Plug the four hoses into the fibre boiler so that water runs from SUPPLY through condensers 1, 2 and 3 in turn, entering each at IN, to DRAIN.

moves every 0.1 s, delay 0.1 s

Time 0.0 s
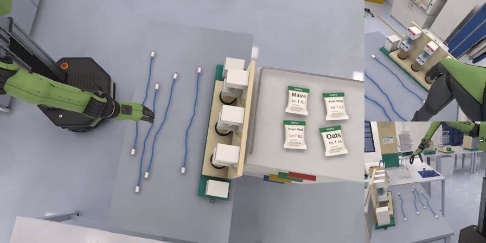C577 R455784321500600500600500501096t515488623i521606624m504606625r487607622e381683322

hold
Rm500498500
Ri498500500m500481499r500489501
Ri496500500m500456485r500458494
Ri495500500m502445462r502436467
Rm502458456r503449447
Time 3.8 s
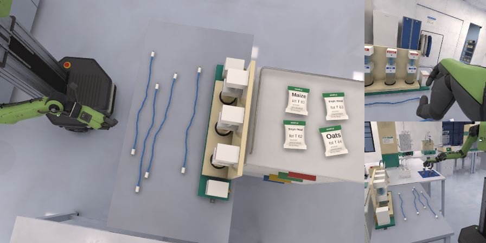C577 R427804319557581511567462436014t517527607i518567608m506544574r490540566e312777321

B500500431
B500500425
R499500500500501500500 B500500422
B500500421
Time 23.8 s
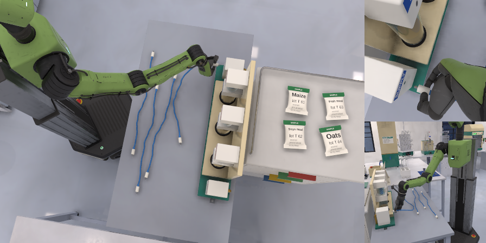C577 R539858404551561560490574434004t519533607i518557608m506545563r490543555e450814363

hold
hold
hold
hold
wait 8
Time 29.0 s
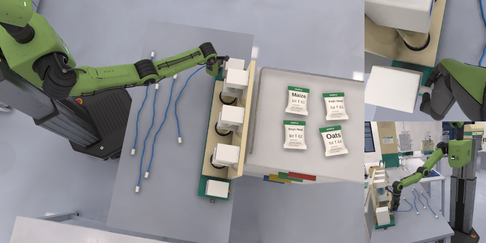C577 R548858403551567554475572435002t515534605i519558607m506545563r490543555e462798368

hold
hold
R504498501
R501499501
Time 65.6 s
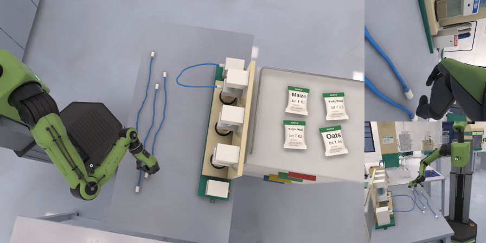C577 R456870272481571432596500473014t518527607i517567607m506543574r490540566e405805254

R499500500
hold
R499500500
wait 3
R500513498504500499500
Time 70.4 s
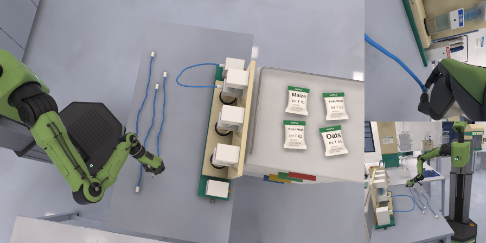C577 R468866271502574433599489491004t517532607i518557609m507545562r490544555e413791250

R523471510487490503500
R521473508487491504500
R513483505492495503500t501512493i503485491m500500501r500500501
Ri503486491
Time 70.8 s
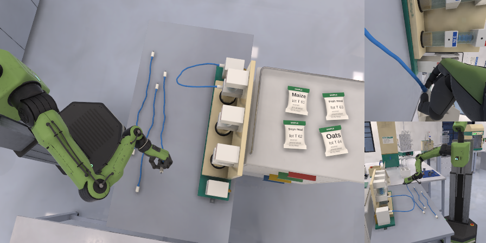C577 R477854275508561422600494506004t517532607i518557609m507545562r490544555e419788253

Rt501511494i503486492
hold
hold
R500499500
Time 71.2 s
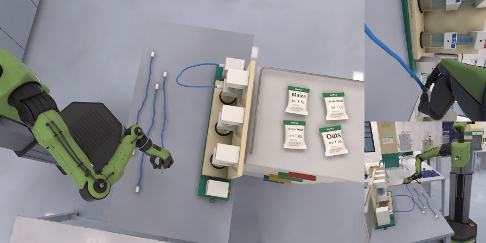C577 R477853274508561421600494506004t517532607i518557609m507545563r490544556e419788253

hold
R500500500500500500500
R500505500e500505500
R500513500e500513500
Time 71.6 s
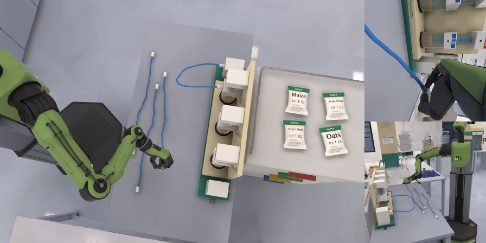C577 R477853274508561421600494506004t517532607i518557609m507545563r490544556e419788253

R499519501e500519500
R500520501e500520500
R500515501e500515500
hold
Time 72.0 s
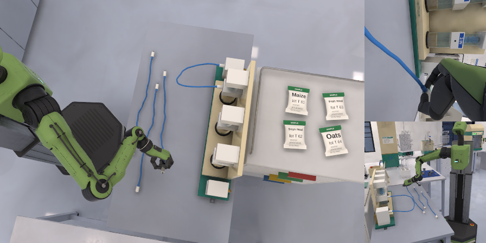C577 R477861274508561421600494506004t517532607i518557609m507545563r490544556e419795253

hold
hold
hold
R501500499499500501500
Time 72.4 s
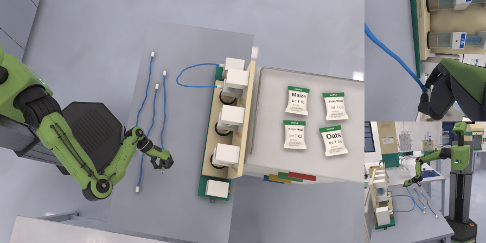C577 R477862275509561421600494506004t517532607i518557609m507545563r490544556e419797253

R505499495494499504500
R510497490489497508500
R511496488486497511500
R511495488486497512500t501512493i503485491
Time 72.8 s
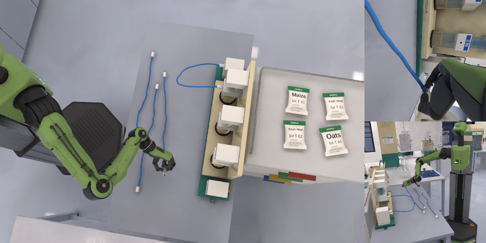C577 R480860271506552415600503509004t517532607i518557609m507545563r490544556e419798253

R511495489487497512500t501515491i504483489
R510496489487497512500t501517490i504481487
R509496490488497513500t502519488i504479485
R509496490488497513500t502521486i505477483
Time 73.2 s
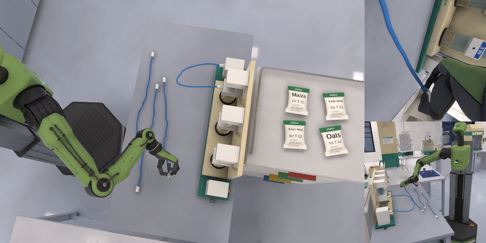C577 R484858266501536407597523510004t517532607i518557609m507545563r490544556e419803256

R508496490488497514500t503523484i506476481
R508496491489497514500i505476481
R508497492490497514500t503523485
R507497492490497515500
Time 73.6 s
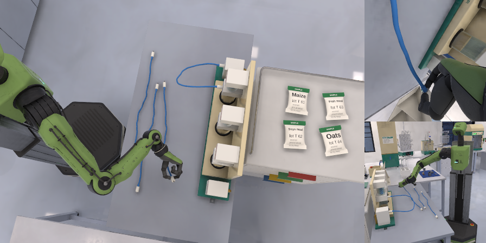C577 R488856262499520402589545509004t517533607i518557609m507545563r490544556e420807258

R507497493490496516500
R507498494491496516500t503520486i505477483
R507499495492496516500t502518488i504479485
R507499495493496516500t502518489
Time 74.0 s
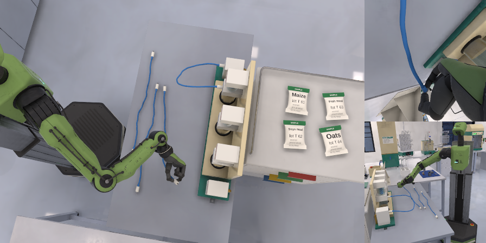C577 R491855259502507400575565506003t517533607i519557609m507545563r490544556e421811261

R506499495493496516500t502516490i504481487r500500499
R506499496493496516500t501513492i503483489m500500499
R506500497494496516500t501510494i503486492
R506501498495496517500
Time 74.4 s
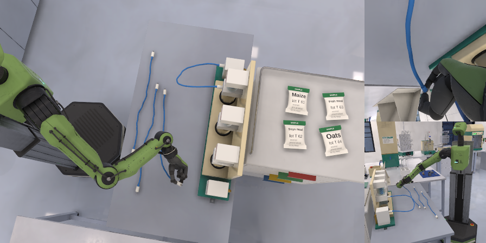C577 R494854257507498400557582502004t517533607i518557609m507545562r490544555e422814265

R506501498495495517500m500500501
R507501499495495517500i503486491r500500501
R508502499496494517500
R509502499497494516500
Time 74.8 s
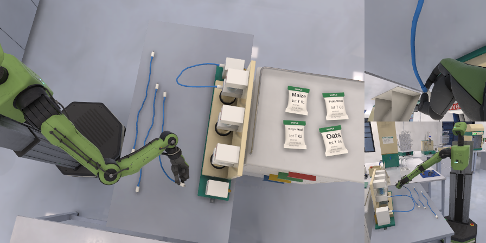C577 R498854256515494401534594499004t517532607i518557609m507545563r490544555e424817270

R511502500498494516500
R514503500499494517500
R520503499501493517500
R525503499503494515500
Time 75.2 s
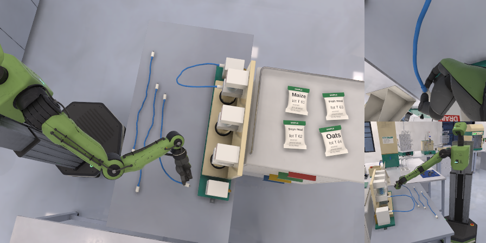C577 R503856256525497403510599499004t517532607i519557609m507545563r490544556e427819275

R527502498505495509500t501512493i502485491
R525500497506497504500t501514492i503483489
R516499498t501517490i503481487
Rt502519488i504479485
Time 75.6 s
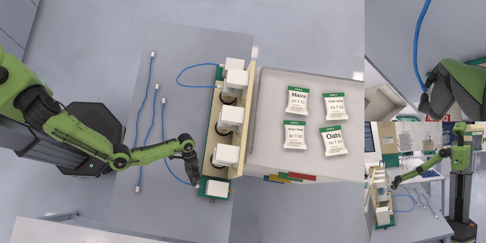C577 R514857254530507405498600506004t517532607i519557609m507545563r490544556e434818284

hold
Rt501514492i503483489m500500499r500500499
Rt501511494i503486491
hold
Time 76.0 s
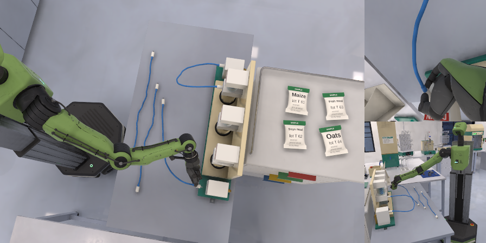C577 R515857254531507405498600507004t517532607i519557609m507545562r490544555e435818285

hold
hold
R500500501500500501500
hold
R500500500500500500500
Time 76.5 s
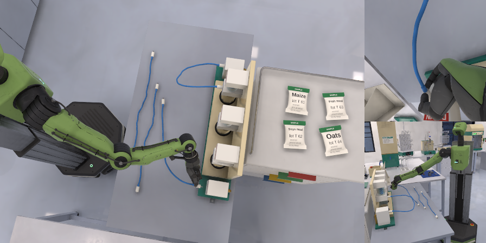C577 R515857255531507405497600507004t517532608i518557609m507545562r490544555e435818285

hold
hold
hold
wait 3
R505500500500497502500
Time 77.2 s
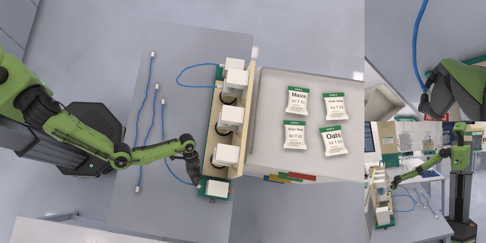C577 R515857255531507405498600507004t517532608i518557609m507545562r490544555e435818285

R509499500500494503500
R510499500500494502500
R509500500501495501500
R508500499
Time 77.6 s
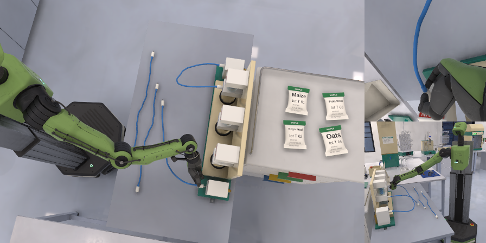C577 R518857254537508407494600507004t517532608i518557609m507545562r490544555e436817286

R507500500502499500500
R506500500502500500500
R506499500502500500500
R505499500t500514492i503484490m500500501r500500501
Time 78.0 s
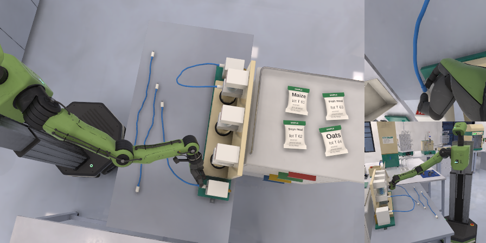C577 R521857254538511408494599509004t518532608i518557609m507545562r490544555e438816288

Rt500516490i504482488
Rt500518489i504480487
Rt500520487i504478485
Rt501523485i505476482
R504499499500499501500
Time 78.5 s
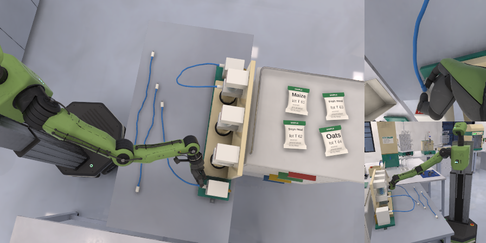C577 R521857254538512408494599510004t518532607i519557609m507545563r490544556e438815289

R505499499501498502500
R506499499
R507498499501499500500
hold
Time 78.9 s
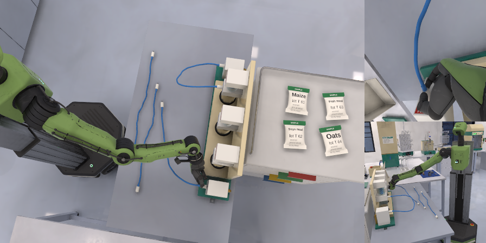C577 R522857254539513409492599511004t519533607i519557609m507545563r490544556e439815290

hold
hold
hold
R507498499501500501500
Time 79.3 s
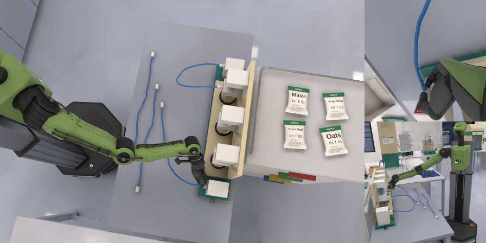C577 R522857254539513409491599511003t520533607i519557609m507545563r490544556e439815290

R508497499502499503500
R509497499502499502500t500523485
R507498499502500501500
hold
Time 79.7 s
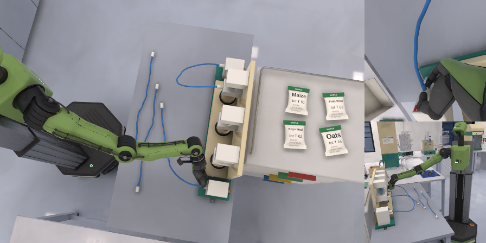C577 R523857254538517409488598513003t520533607i519557609m507545563r490544556e441813292

hold
hold
R504499500499499499500
R501499500498499499500
R498499501498500499500
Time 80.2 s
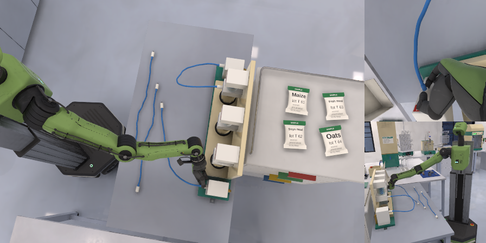C577 R523857254539517409488598513003t521533607i519557609m507545563r490544556e442813292

R496500501498500500500
R496500501
hold
hold
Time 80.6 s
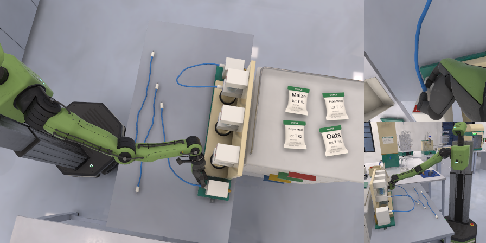C577 R523857254539514409488599511003t520533608i518557609m507545563r490544556e440814291

Rt501518488i504481487
Rt500507497i501493497
Rt500499500i500501500
R498499501500500500500t500498500i500502500
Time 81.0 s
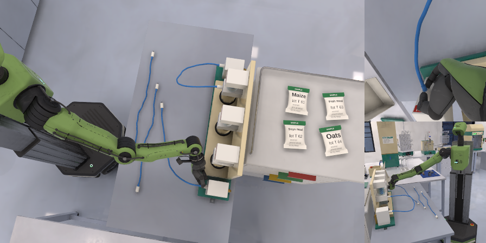C577 R523857254539514409488599511004t519533608i518557609m507545563r490544556e440814291

Rt501496500i500503499
Rt501496499i500503499
Rt499492499i499510498m500499505r500498504
Rt498497499i499508499m500498507r500497506
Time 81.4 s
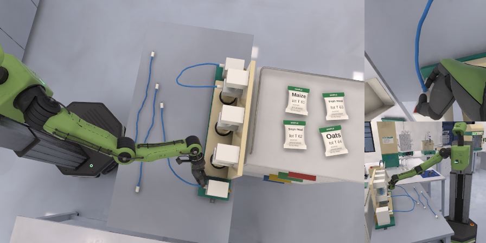C577 R522857254539514409488599510010t520529608i518561609m507545563r490544556e440814290

Ri499505499m500498507r500497507
R500500500500500500500m500500506r500499505
R499500501i500499500m500500504r500500504
R495498508499500500500t499501500m500500503r500500503
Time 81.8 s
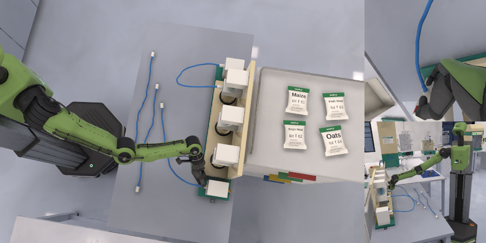C577 R522857254539514409488599510016t518525607i517568608m507543571r490540563e440814290

R491497516498500500500
R484493520497500499500
R480489522496501497500
R483485527499502493500
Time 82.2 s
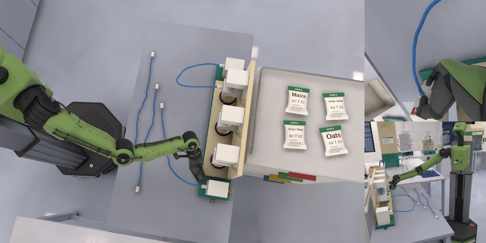C577 R519855260539512409488599508014t517526607i517568608m507543574r490540566e437817288

R490482531504504488500
R498482532507506486500
R503483531510507486500
R505483530511507486500
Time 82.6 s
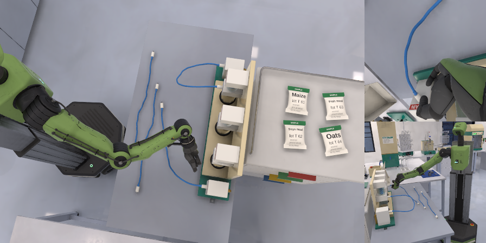C577 R514848272536510407504599512014t517526607i517568608m507543574r490540566e434819286

R505483529511506486500
R504482528511506486500
R503481528511506486500
R502481528511506487500
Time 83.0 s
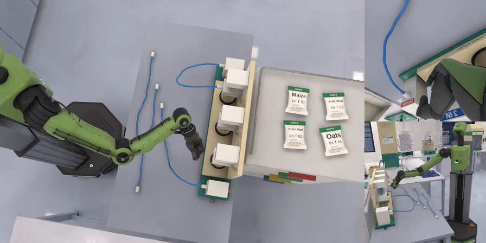C577 R516841285529518406526593526014t517526607i517568608m507543574r490540566e437819291

R501481527511506487500
R501480527512506487500
R501479526512507487500
R500479525512507488500
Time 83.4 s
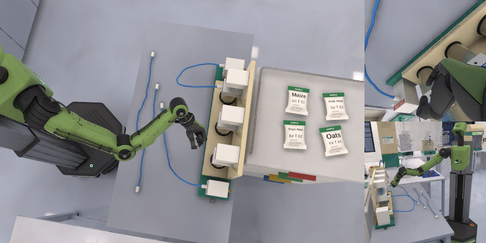C577 R517833297526529408546580538014t517526607i517568608m507543574r490540566e439819295

R499480524512506489500
R499487515507503493500
R500495505502501498500
hold
